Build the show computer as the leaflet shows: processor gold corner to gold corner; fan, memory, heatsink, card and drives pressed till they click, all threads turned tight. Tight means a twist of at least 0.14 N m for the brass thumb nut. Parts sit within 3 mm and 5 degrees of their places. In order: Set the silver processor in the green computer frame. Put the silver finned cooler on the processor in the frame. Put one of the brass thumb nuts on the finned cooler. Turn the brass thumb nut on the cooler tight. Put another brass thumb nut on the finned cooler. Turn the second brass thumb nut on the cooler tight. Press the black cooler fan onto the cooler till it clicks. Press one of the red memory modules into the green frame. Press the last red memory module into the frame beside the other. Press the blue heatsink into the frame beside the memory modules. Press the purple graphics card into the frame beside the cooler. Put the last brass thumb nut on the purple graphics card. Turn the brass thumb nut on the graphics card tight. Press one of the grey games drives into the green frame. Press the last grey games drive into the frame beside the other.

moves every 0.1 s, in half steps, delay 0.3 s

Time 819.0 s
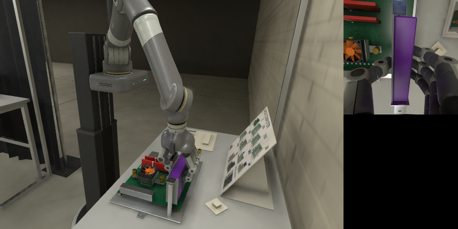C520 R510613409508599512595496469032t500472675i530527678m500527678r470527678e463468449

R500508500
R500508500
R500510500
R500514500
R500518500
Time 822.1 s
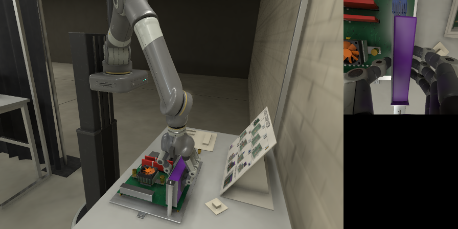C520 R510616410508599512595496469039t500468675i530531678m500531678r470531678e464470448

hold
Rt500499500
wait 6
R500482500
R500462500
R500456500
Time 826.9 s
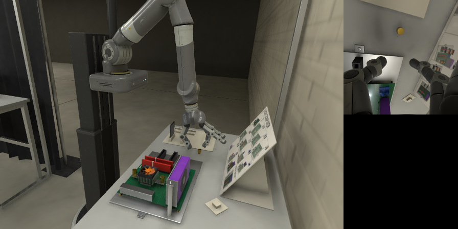C520 R537622479521598493597479486049t500458676i530624658m500530678r470623658e499459492

R510508523503498510500t500504499i500501499m500497499
R507506513501500506500t500502500i500504497m500502500
R504502508500500503500t500501500m500500499
Rt500503499i500500499m500496499r500501499
R498500499t500506499i500494505m500491498r500496503
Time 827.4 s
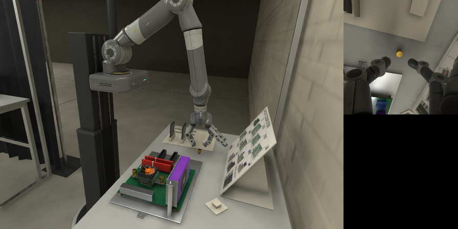C520 R541626490507600499599493488037t500466676i530621660m500526678r470621660e507463502

Ri500492506r500492506
Rt500501501i500503497m500506502r500505496
Rt500499501i500506495r500506495
R500504500t500503501m500503502r500511491
R501516498t500502500i500501499m500495499
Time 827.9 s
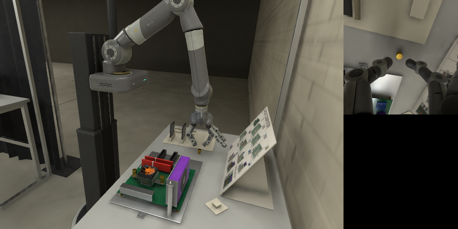C520 R541627491506600499599494488026t500471675i530619662m500520676r470615665e508464503

R501526498t500501500i500501500m500498500
R500534500t500502499m500498499
R500534500t500505499i500497503m500494499r500499501
R500526500t500501500i500501500m500499500r500500499
R500516500t500502499i500498502m500496499r500499501
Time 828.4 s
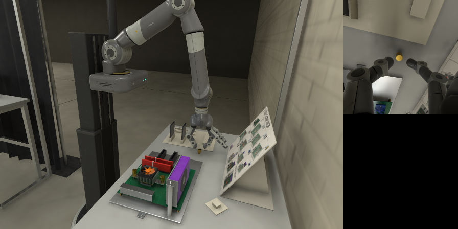C520 R542630491506600499599494488028t500472676i530624658m500523678r470624658e509467502

Rt500500501i500501499m500504501r500502498
Ri500501499m500503501r500504496
Rr500503497
Rr500503497
Rt500505500m500495500r500503497
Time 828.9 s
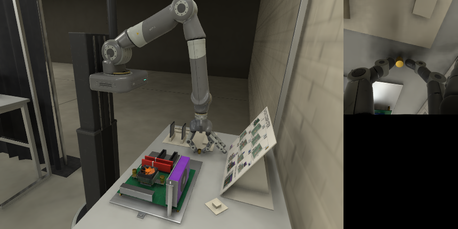C520 R542636491506600499599494488022t500475675i530622660m500520677r470622660e512472501

hold
Rt500505500m500495500
Rt500505500m500495500
Rt500501500m500495500
Rt500502499m500497499r500503497
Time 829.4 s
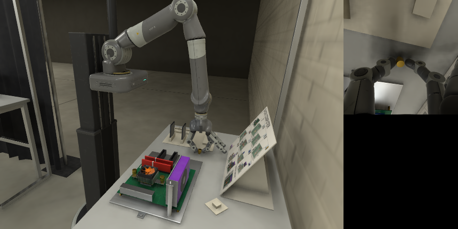C520 R541636491506600499599494488017t500478676i530623659m500519678r470621660e512472501

Rt500505498i500499501m500493497r500501499
Rt500508497i500494505m500490496r500496503
Rt500507497i500491507m500491496r500493505
Rt500508497i500491507m500490496r500493505
Ri500492506r500496503
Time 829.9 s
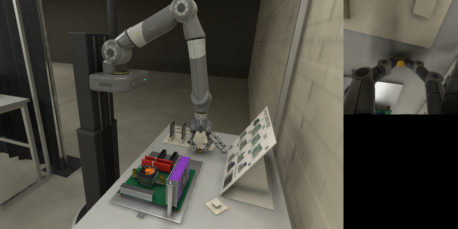C520 R541636491506600499599494488014t500480676i530622659m500517678r470620661e512472501

Rt500507498i500492505
Ri500493505r500501499
R500492500i500494504
R498472499500498500500i500495503
R495452486500494500500i500499500r500502498
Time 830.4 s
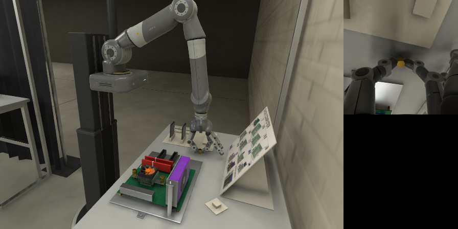C520 R542636491506600499599494488013t500480676i530609669m500516678r470608670e512472501

R486440459500486500500i500499500
R477436432500476503500i500498501
R469434410500468503500i500495502
R464436396502462501500
R460440391502460501500i500496502e427464431
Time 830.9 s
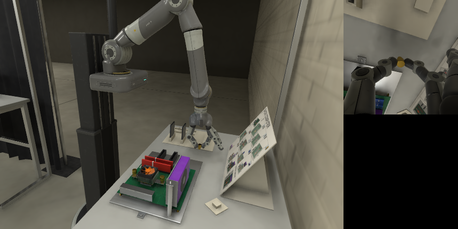C520 R539625485506600499600494497013t500480676i530604672m500516678r470602674e506464499

R460444388500460503500i500495502e430472441
R462448389499460502500e428480439
R461450387500458500500e428486442
R460452385502458501500e433492446
R460456385502458501500
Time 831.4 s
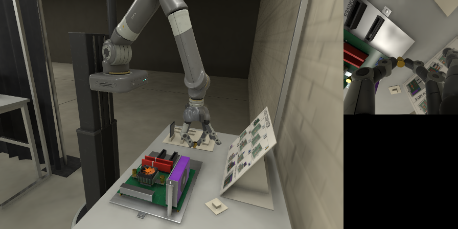C520 R529608457504600501594495533013t500480676i530597675m500516678r470602674e487453481

R461460384500458500500
R459464383500458500500
R459466383500458500500
R459472383500458500500
R460480385500458500500
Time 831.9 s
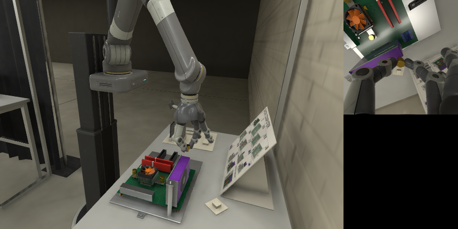C520 R517595425503600504573495568013t500480676i530595676m500516678r470602674e468451466

R462492392500460500500
R469508410500466500500
R477520432498474499500
R488528460498486499500
R495526484498494499500
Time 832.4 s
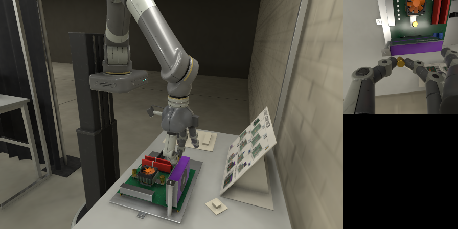C520 R506590394502600506541494591013t500480676i530595676m500516678r470602674e456460452

R498514496
hold
hold
R500500500
hold
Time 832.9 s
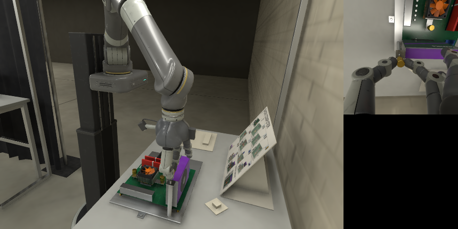C520 R503596386502600506531494595013t500480676i530595676m500516678r470602674e454468446

R498504499504500495500
R496508499507500488500
R494512498507500488500
R496512499503500492500
R500512500
R502514501
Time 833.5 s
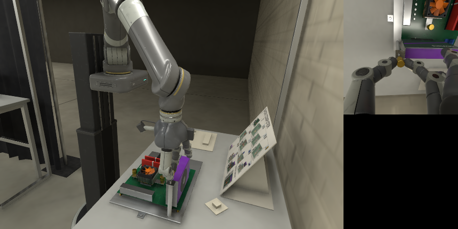C520 R503597386506600508531491595013t500480676i530595676m500516678r470602674e451469444

R500512500
R498508499
R499504502500512500500
R499502502500528500500
R499502502500536500500
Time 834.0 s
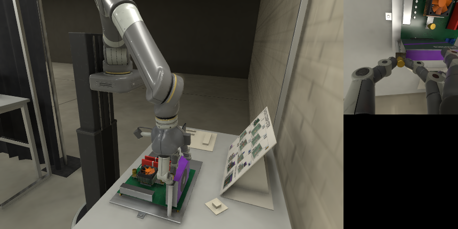C520 R503600386509599509531488594013t500480676i530595676m500516678r470602674e450471442

R499500502500536500500
R499500502500536500500
R499502502500536500500
R499500502500536500500
R499500502500536500500
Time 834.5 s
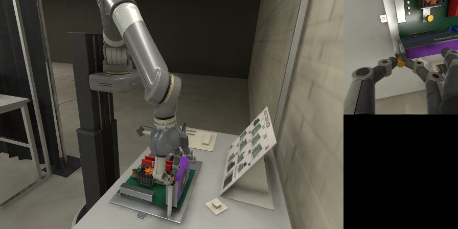C520 R503601386511599507553488584013t500481676i530595676m500517678r470602674e450470444

R499502502500536500500
R499500502500534500500
R499500502500522500500
R499500502500508500500
hold
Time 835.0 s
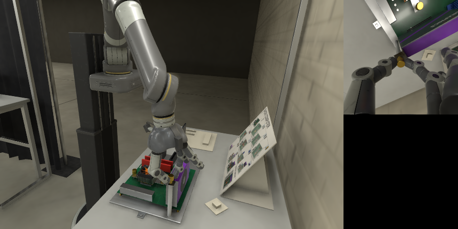C520 R503601386513599503579488561013t500481676i530595676m500517678r470602674e453467446

hold
R502498501504540508500
R504496501508582516500t500508497m500489496
R506496502505598514500m500488496
R503496502502606507500
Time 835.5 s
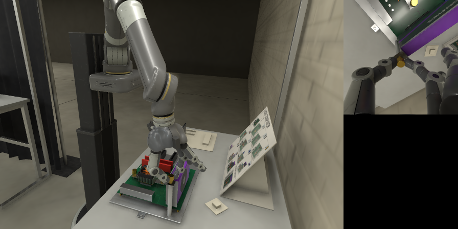C520 R503601386513599501584488552013t500481676i530595676m500517678r470602674e454466447

R502496501500610500500
R502496501500610500500
R502496501499608502500
R502498501499608502500
R500498500500610500500
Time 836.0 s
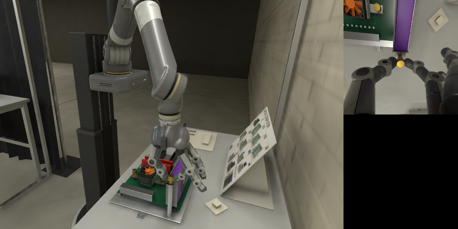C520 R503601386505600498593494463013t500480676i530595676m500516678r470602674e469465454

R500498500500610500500
R500498500499610502500
R500498500499610502500
R500498500500608500500
R500498500498608499500
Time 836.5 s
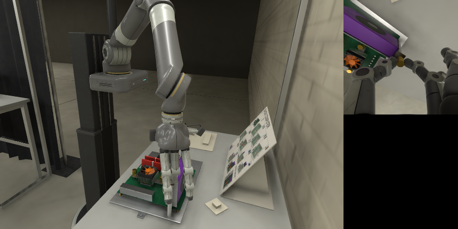C520 R503601386501600495513495401013t500480676i530595676m500516678r470602674e483467462

R500498500499610502500
R500498500499610502500
R500498500500608500500
R497498500500608500500
R497498500500610500500
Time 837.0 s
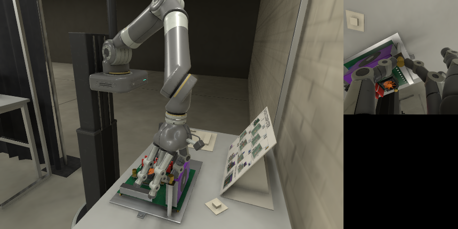C520 R503601386495600497420494441013t500480676i530595676m500516678r470602674e496474469

R499498502499610502500
R499498502499610502500
R499498502500608500500
R499498502500608500500e523542510
R499498502500610500500
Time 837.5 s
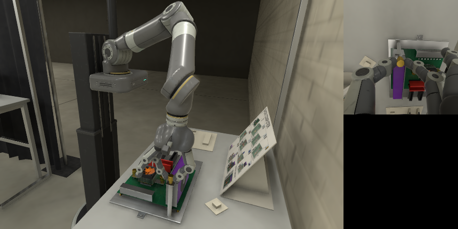C520 R503601386494600503409494541013t500480676i530595676m500516678r470602674e505485472

R499498502500610500500
R499498502500608500500
R499498502500576500500
R500498503500530500500
hold
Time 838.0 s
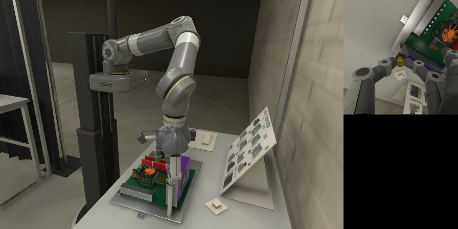C520 R503601386499600506492494599013t500480676i530595676m500516678r470602674e511496474

hold
R500498500500500500500
hold
hold
hold
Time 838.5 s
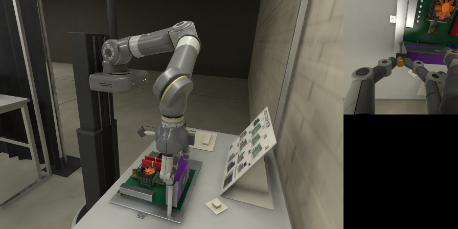C520 R503601386501600506526494596013t500480676i530595676m500516678r470602674e512499475

R500500500
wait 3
R500498503500498500500t500507498m500491497r500506497
R500496503500494500500t500503499m500496499r500502499
R500498503500492500500t500499500m500501500r500499500
R500498503500490500500t500498500m500502500
R499498502500486500500t500497500m500503500r500498501
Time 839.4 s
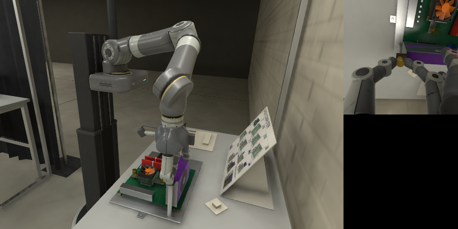C520 R503601386501600506525494597013t500480676i530595676m500516678r470604673e512499475

R500500500500474500500t500497500m500504500
R500500500500440500500t500497499i500505497m500504500r500505498
R500498500500406500500t500499500i500509496m500503500r500506496
R498498499500392500500i500518490r500513491
R498500499500390500500i500519488m500501500r500508495
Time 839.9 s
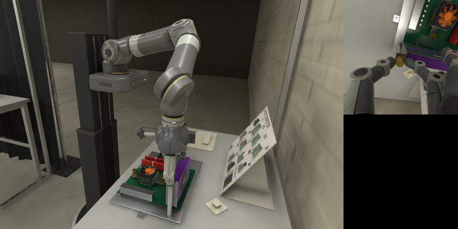C520 R503600386500600506505494600021t500476676i530595676m500520678r470602674e512497475

R500500500500388500500i500517488r500515489
R500498500500390500500i500512491r500508494
R500498500500390500500r500508494
R500498500500390500500i500504497r500506495
R500500500500390500500
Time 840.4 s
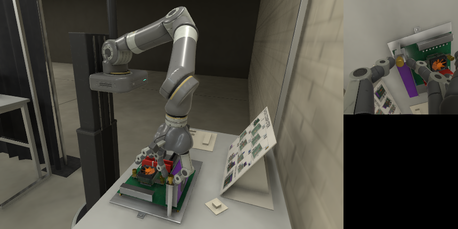C520 R503600386495600503416494554024t500475676i530618662m500522678r470616664e507488472

R500500500500390500500i500501499r500505496
R500498500500392500500
R499498502500392500500i500501499
R500500500501390498500
R500500500503390500500
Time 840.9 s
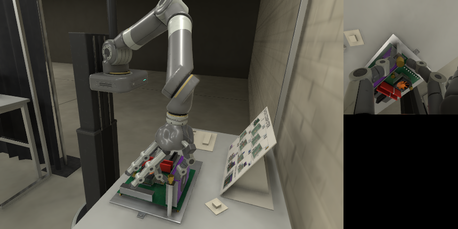C520 R503600386494600497412494452024t500475676i530624658m500522678r470624658e499477470

R500498500500390500500
R500498500500390500500
R499500502500390500500
R500500500501392498500
R500500500503390500500
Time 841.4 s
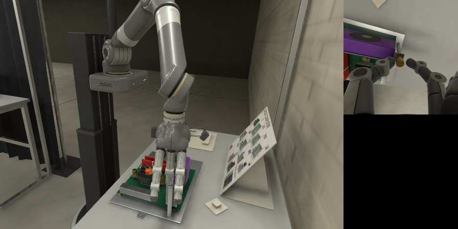C520 R503600386499600494500494400024t500475676i530625657m500522678r470625657e486468464

R498498499500390500500
R500500500500392500500
R500500500501390498500
R500500500503390500500
R497500500502392501500
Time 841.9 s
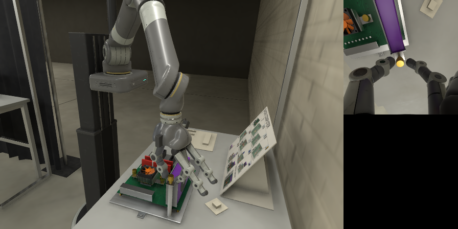C520 R503600386504600497588495452024t500475676i530625657m500522678r470625657e472465456

R500500500500390500500
R502500501501390498500e475514480
R500500500501390498500
R499502502500390500500
R499500502500390500500
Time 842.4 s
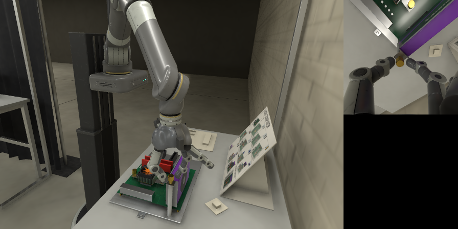C520 R503600386504600503584495554024t500475676i530625657m500522678r470625657e460467449

R500500500500398500500
R500500500500438500500
hold
R502500501500498500500
hold
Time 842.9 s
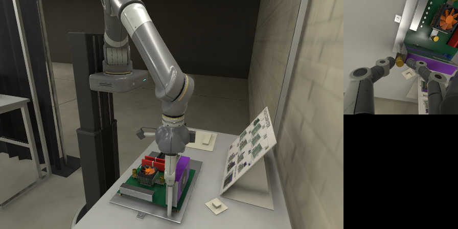C520 R503600386500600506501494600024t500475676i530625657m500522678r470625657e454471444

hold
R500498500500504500500t500506500m500495500
R500498500500506500500m500494500
R500500500500506500500t500506500
R500500500500508500500t500501499m500494500
R499500502500514500500t500503499m500499500
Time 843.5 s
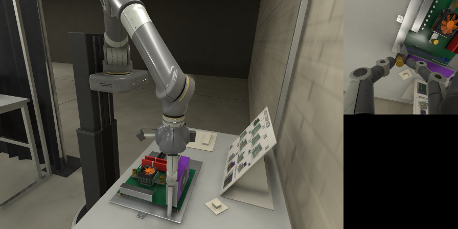C520 R503600386500600506498494600022t500476676i530625657m500521678r470625657e454471444

R500500503500526500500t500506498i500498502m500494498r500498501
R500500500500560500500t500509497i500493506m500491496r500495505
R500500500500594500500t500511496i500493506m500488495r500493506
R499500502500608500500i500492506r500492506
R500500503500612500500i500492506m500488495r500492506
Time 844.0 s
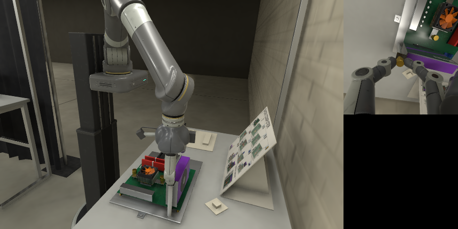C520 R503600386501600505512494599014t500479677i530625657m500516679r470624658e455471444

R500498503500612500500i500492506r500492506
R500498503500610500500i500492505r500492505
R502498501500610500500i500492505r500492505
R502498501500610500500i500492505r500492505
R502498501500610500500i500492505r500492505
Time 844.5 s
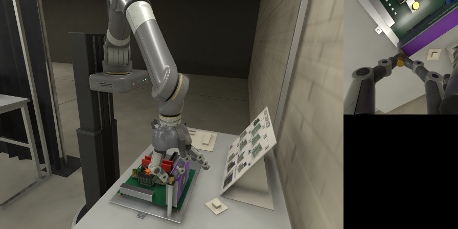C520 R503600386505600502590494544012t500480676i530613666m500516678r470613666e461467449

R502498501499610502500i500492504r500492504
R502498501499610502500
R502498501500610500500
R500498500500610500500t500509497i500496502r500496501
R500498500499610502500
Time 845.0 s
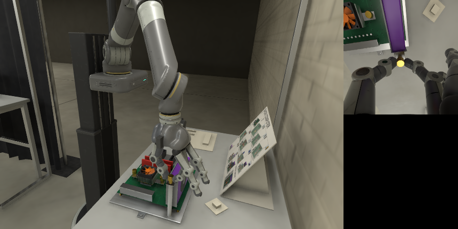C520 R503600386504600497581495442012t500480676i530601674m500516678r470600674e472465456

R500498500499610502500
R500498500497610500500
R500498500497610500500
R500498500500610500500
R500498500500610500500
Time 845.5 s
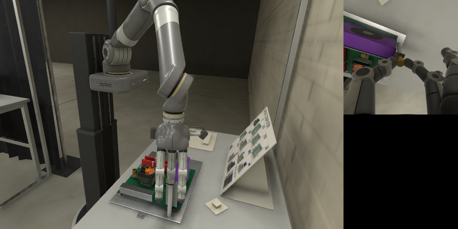C520 R503600386499600495488495401012t500480676i530595676m500516678r470594676e486468464

R500498500499610502500
R500498500499610502500
R500498500500610500500
R497498500500610500500
R497498500500610500500
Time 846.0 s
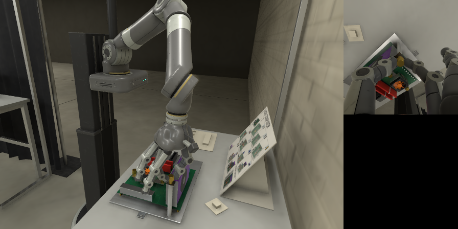C520 R503600386494600498407494463012t500480676i530594677m500516678r470594676e499477470

R499498502499610502500
R499498502499610502500
R499498502500610500500
R499498502500610500500
R499498502500610500500e520538513
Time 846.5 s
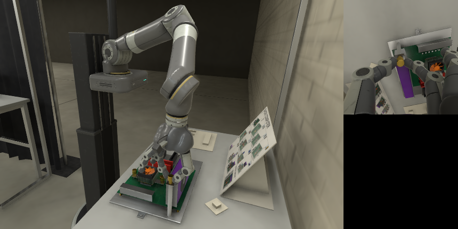C520 R503600386495600504423494564012t500480676i530594677m500516678r470594676e507488472

R499498502500602500500
R499498502500562500500
R499498502500522500500
hold
hold
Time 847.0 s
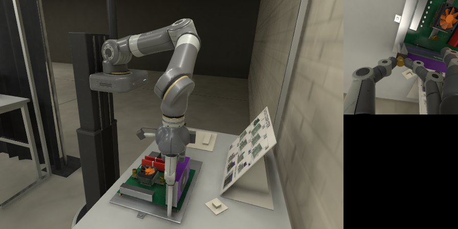C520 R503600386501600506516494598012t500480676i530594677m500516678r470594676e512498475

R500498503500496500500t500507498m500491497
R500498503500494500500t500502499m500497499
R500498503500492500500t500499500m500501500
R499498502500490500500t500498500m500502500
R499500502500486500500t500497500m500504500
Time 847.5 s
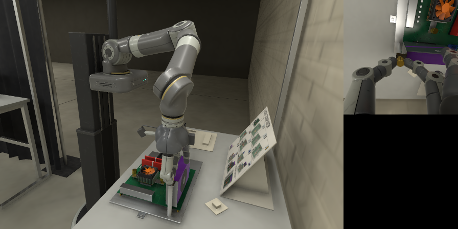C520 R503601386501600506525494597013t500480676i530594677m500516678r470594676e512499475

R500500500500474500500t500496500m500505500
R500500500500440500500t500496499i500515492r500513493
R500500500500406500500t500498499i500522487r500517491
R498498499500392500500t500500499i500522486r500522487
R500498500500390500500i500515489
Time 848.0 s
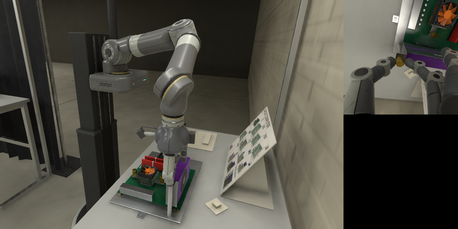C520 R503600386500600506511494599020t500476677i530594677m500520678r470594676e511497475

R502498501500390500500i500510492r500510493
R500500500500390500500i500506495r500508494
R498500499500390500500r500506495
R500498500500390500500i500502498
R500498500500390500500
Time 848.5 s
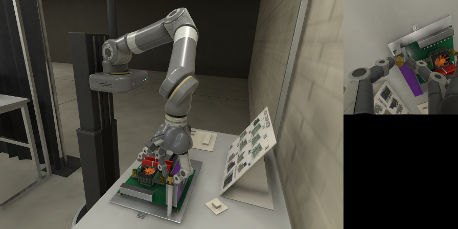C520 R503600386495600504423494563024t500475676i530621660m500522678r470618662e507488473

R500498500500390500500r500501499
R500500500500390500500
R499500502500390500500
R499498502500390500500
R500498500500392500500
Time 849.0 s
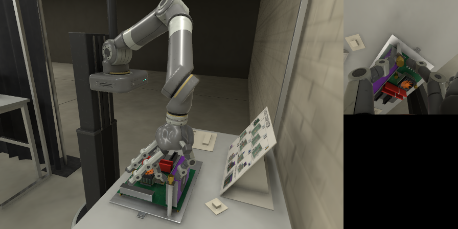C520 R503600386494600498408494462024t500475676i530624657m500522678r470624657e499477470

R500500500502392501500
R500500500502390501500
R500500500501390498500
R500498500501390498500
R500498500500390500500
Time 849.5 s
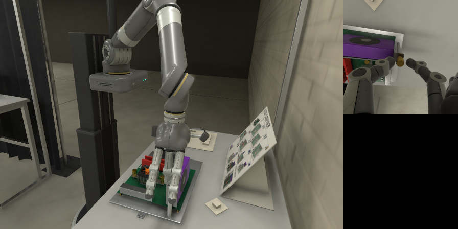C520 R503600386499600494489494401024t500475676i530625657m500522678r470624657e487468464

R500498500500392500500
R500500500503392500500
R498500499503390500500
R497502500500390500500e464508475
R500500500500390500500
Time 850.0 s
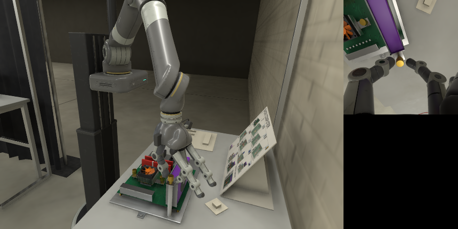C520 R503600386504600496582494443024t500475676i530625657m500522678r470624657e472464456

R502500501501390498500
R500500500501392498500
R498500499500392500500
R499500502500390500500
R500500503502390501500
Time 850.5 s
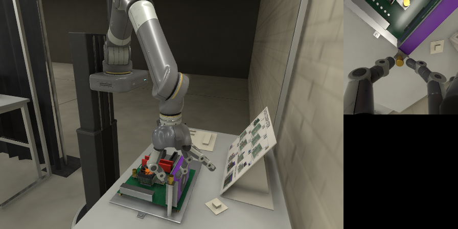C520 R503600386505600502589495545024t500475676i530625657m500522678r470624657e461467449

R500500500500398500500
R501502498500438500500
R500500500500480500500
hold
hold
